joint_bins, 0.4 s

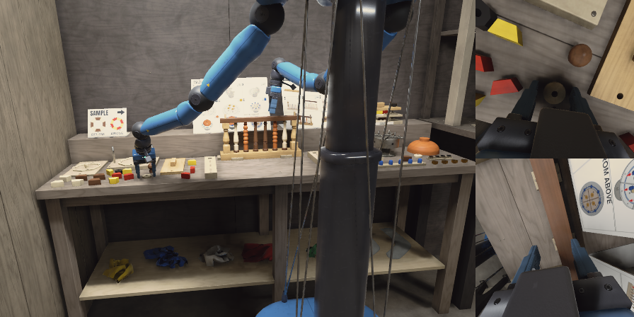R joints -27 45 66 8 -105 -55, 611 92 251, 2 16 -99, 99 -10 1, 57. L joints 63 38 34 17 -62 -59, 395 711 16, 31 5 -95, 18 -98 0, 57. Torso joints 823. Base. Camera -1044 427 478, 96 -9 -27, -10 -99 -3

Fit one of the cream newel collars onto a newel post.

151 83 205 123 106 145 154 128 131 120 128 132 127 47 128 128 128 128
